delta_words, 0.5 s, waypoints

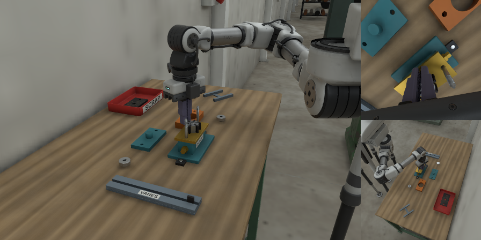R 7 355 742, 0 100 0, 78 0 62, 4. Base. Camera 1316, -1 43 90, 100 2 0

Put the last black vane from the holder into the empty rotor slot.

R up 17 near 2 tipaway 0 open 11 B500500500
